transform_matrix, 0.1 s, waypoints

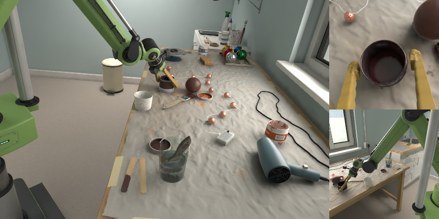R 190 812 42, -14 62 -77, 98 21 -1, 95. Camera 1029 -35 530, -62 62 -48, 68 73 7
matrix: -0.156 0.978 -0.137 0.190 0.758 0.208 0.618 0.812 0.633 -0.007 -0.774 0.042; gripper: 0.095

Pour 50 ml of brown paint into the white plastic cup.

matrix: -0.157 0.978 -0.137 0.190 0.759 0.208 0.617 0.813 0.632 -0.007 -0.775 0.039; gripper: 0.076
